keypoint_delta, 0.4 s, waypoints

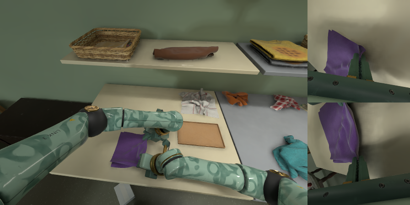R -54 563 171, -55 80 23, 81 58 -9, 3. L -41 565 297, -56 82 7, 82 57 -9, 3. Base. Head 6 46. Camera 1406, 0 72 70, 100 0 0

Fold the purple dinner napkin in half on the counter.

R499497500480487502524517498 L500498500522515498478485502 B500500500
